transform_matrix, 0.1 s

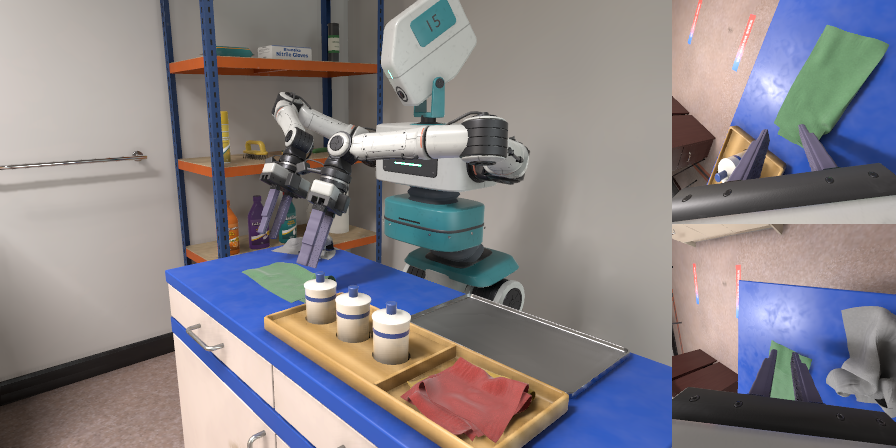R 510 -139 86, 50 15 -85, -86 0 -50, 26. L 550 99 76, 44 4 -90, -73 -57 -38, 55. Base. Camera 1114 934 404, -59 -77 -24, -79 61 -1
right matrix: 0.072 -0.864 0.498 0.510 -0.989 0.002 0.146 -0.139 -0.127 -0.503 -0.855 0.086; gripper: 0.026
left matrix: 0.525 -0.732 0.435 0.550 -0.824 -0.566 0.042 0.099 0.216 -0.381 -0.899 0.076; gripper: 0.055
base: 0.000 0.000 0.000

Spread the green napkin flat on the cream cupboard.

right matrix: 0.043 -0.877 0.479 0.509 -0.994 0.013 0.113 -0.155 -0.105 -0.481 -0.870 0.091; gripper: 0.029
left matrix: 0.609 -0.685 0.400 0.541 -0.752 -0.659 0.017 0.087 0.252 -0.311 -0.917 0.078; gripper: 0.060
